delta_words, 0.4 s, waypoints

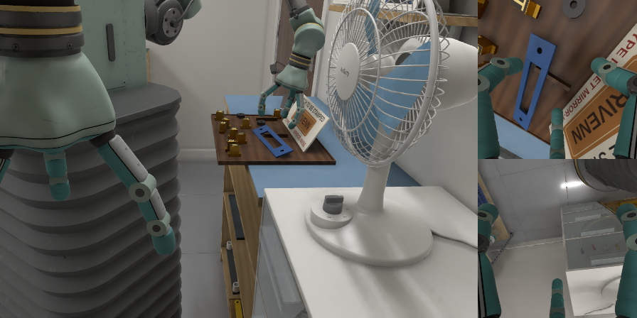R -134 192 261, 0 100 0, 54 0 84, 142, tips 0 -82 147, 71 41 147, -71 41 147. L 137 326 1043, -24 97 -3, 40 12 91, 90, tips 0 53 147, 46 -27 147, -46 -26 147. Base. Camera 391, 2 41 91, 100 -5 0

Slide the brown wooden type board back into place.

R away 1 tipaway 0 L right 8 down 34 near 4 ccw 1 open 1t500500500i500500500m500500500 B500500500
